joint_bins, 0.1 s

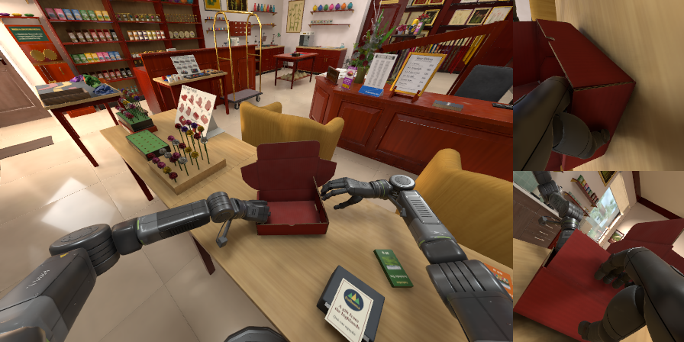R joints 46 37 -24 51 122 -95 -91, 513 -259 911, 3 68 -74, 4 73 68, 63, tips 15 8 124, 21 84 125, 4 87 125, -13 86 121, -28 88 109. L joints 58 32 -78 98 54 -37 -46, 509 6 828, 63 -6 -77, 15 99 4, 4, tips 14 -37 124, 20 -57 125, 4 -55 123, -12 -51 120, -27 -55 109. Torso joints 298. Base. Head 2 38. Camera 97 2 1399, 77 2 -64, 3 -100 0

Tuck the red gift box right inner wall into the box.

129 128 122 136 119 134 133 166 128 128 128 128 128 128 128 128 128 128 128 128 128 128 128 128 128 128 128 128 128 128 0 128 128 128 128 128 128 128 128 128 128 128 128 128 128 128 128 128 128 128 128 128
